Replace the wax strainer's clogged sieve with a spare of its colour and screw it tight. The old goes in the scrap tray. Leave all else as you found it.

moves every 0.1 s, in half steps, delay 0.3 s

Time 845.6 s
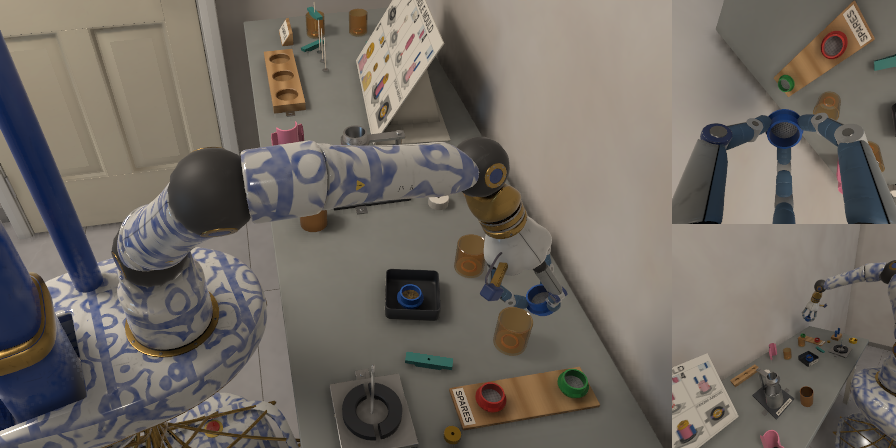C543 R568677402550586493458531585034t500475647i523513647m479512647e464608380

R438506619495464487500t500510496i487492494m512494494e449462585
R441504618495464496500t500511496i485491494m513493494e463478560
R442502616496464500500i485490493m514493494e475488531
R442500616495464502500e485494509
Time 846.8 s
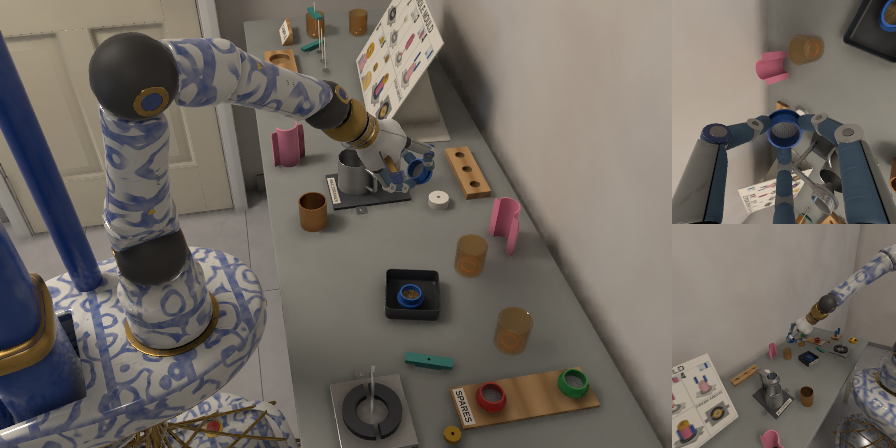C543 R530676477560574531420552530034t500475646i523513647m479512647e441589408

R443498619465462539500t500510497i486491494m512493495
R445498615463462538500t500508497i489493495m510495496
R449502606462462536500i488493495e588574637
R457514588465466530500e563574635
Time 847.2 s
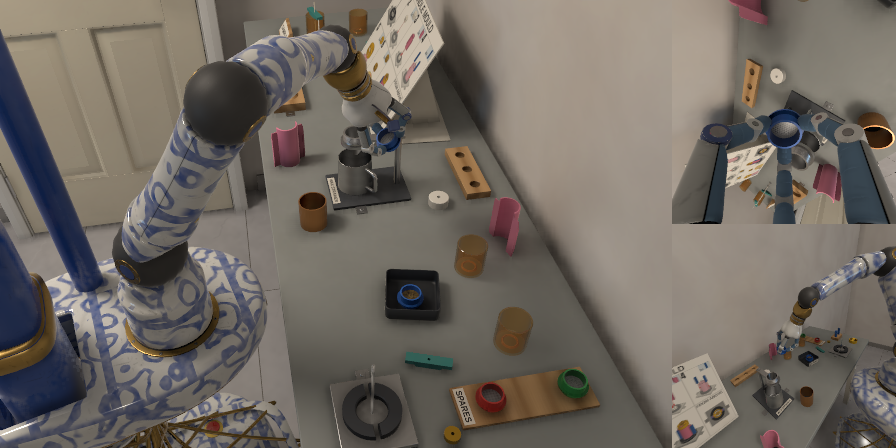C543 R518676501533590527406535500034t500475646i523513647m479512647e466598408

R466524566472474523500t500509497i487492494m511494495e536564617
R480532539483482514500t500508497i488492495m510495496
R493532516490490507500
R499520502
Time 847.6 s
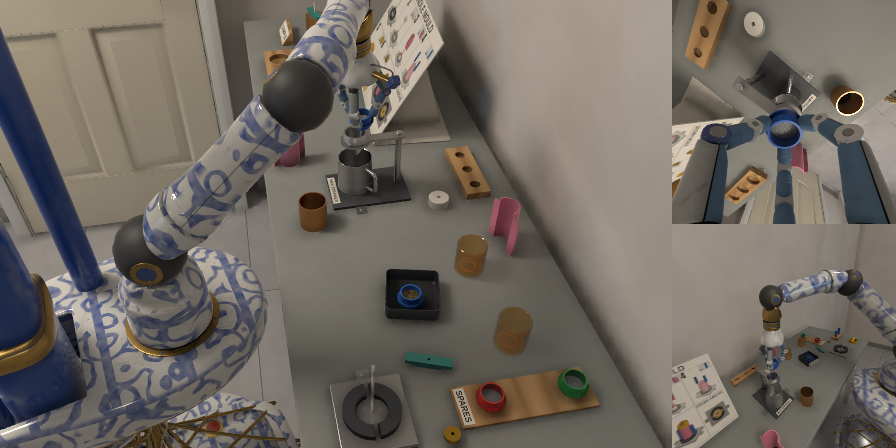C543 R508678521505600507405507469034t500475646i523513647m479513647e484612435

hold
hold
R500498500
hold
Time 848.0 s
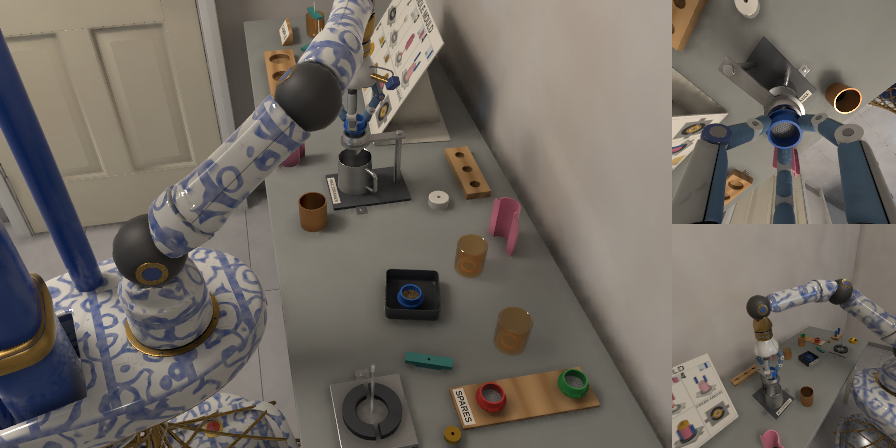C543 R506684525500600500407500463034t500475646i523513647m479513647e487620445

R500502500
R500506500
R500510500
R500510500
R500508500
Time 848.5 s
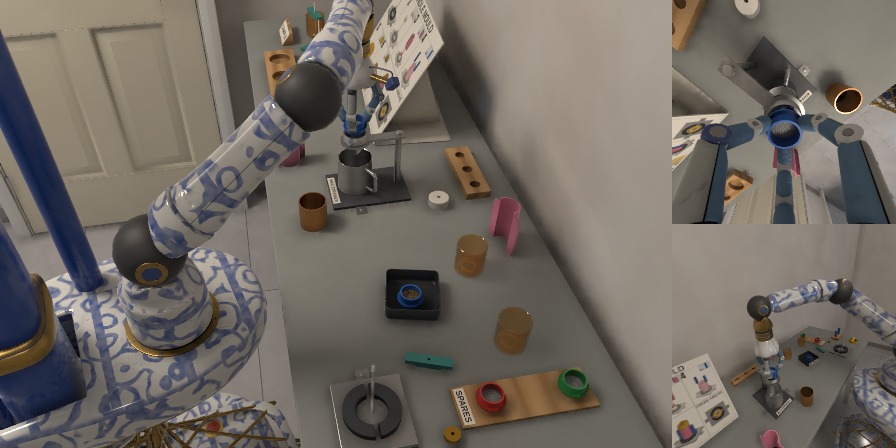C543 R506684525500600500407500463034t500475646i523513647m479513647e487619445

R500508500
R500510500
R500510500
R500510500
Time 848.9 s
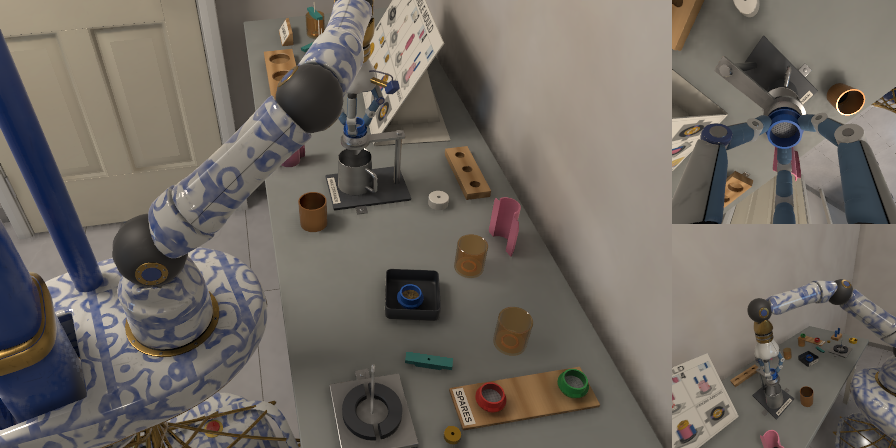C543 R506686525500600501407500463034t500475646i523513647m479513647e488620445

R500508500
R500500500t501509497i487492494m511494495
Rt501510497
Rt501510497i486492494
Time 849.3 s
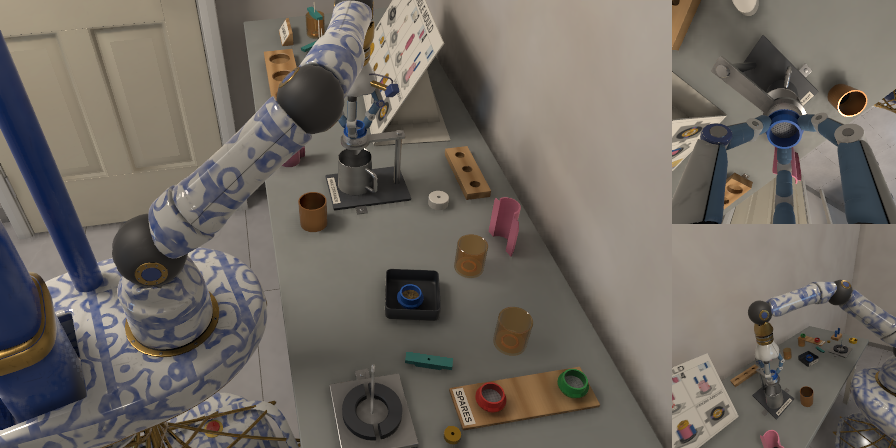C543 R506688525500600500407500463034t500475647i523513647m479512647e488620445

Rt501510497
hold
hold
Rt501507497i491494496m508496496
Rt500502499i497498499m502499499
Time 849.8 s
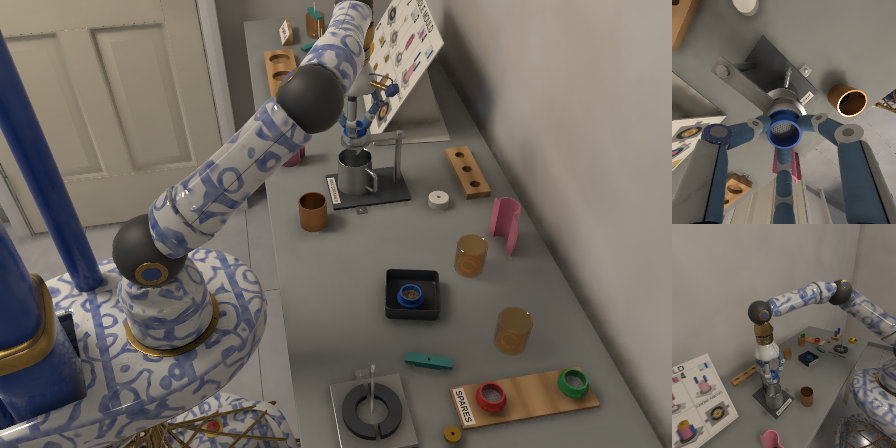C543 R506688525500600500407500463034t500475647i523514647m479512647e488620445

Rt500499500i501500500m499500500
Rt500498500i501501500m499501500
Rt500498500i502501500m498501500
Rt500498500i502501500m498501500
Rt500497500i503502500m497502500
Ri502501500m497502500
Ri501500500m498501500
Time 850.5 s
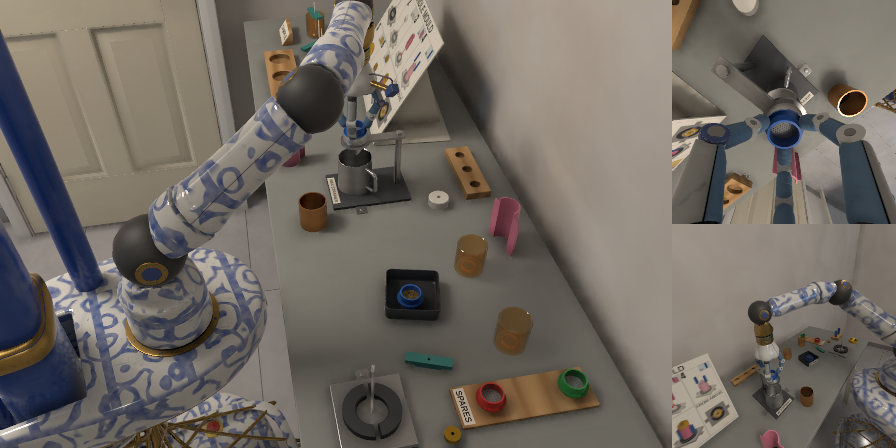C543 R506688525500600500407500463039t500473647i524515647m477513647e488620445

Ri499499500
R500492500t500497500i502501500m497501500
R498472499t500492500i507504500m492504500
R491452491t500487500i512507500m488507500
R470446465t500487500i512507500m488507500
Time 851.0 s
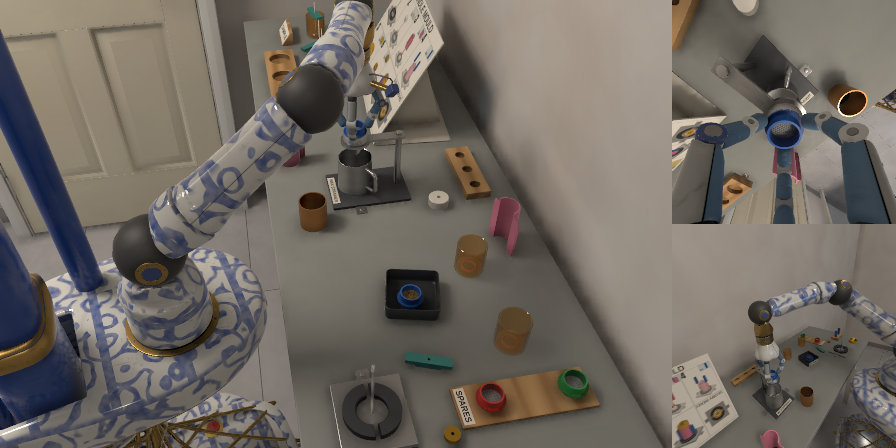C543 R506688525500600501407500463044t500470647i526515647m474515647e488620445

R448454435500502500500
R430474412
R421498406497502501500e458446407
R424534410497502501500e464462418
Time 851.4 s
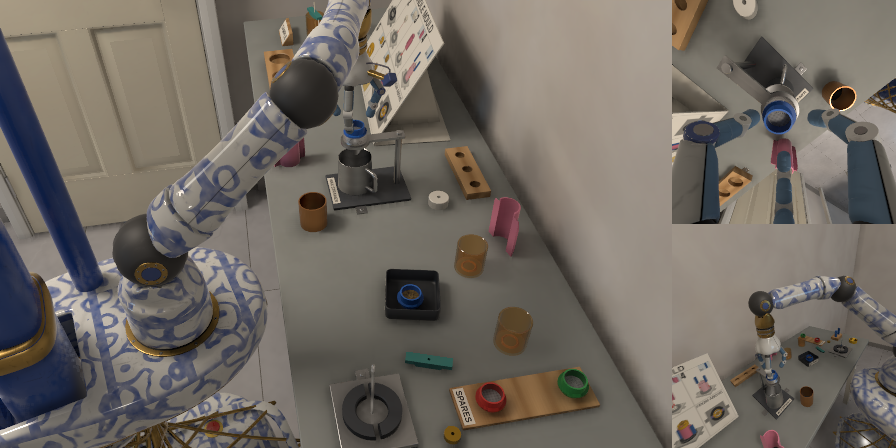C543 R503680522500600501407500463066t500458647i535521647m465520647e485616442

R437566424497502501500
R460590452497504501500
R480602476
R494596493499502502500
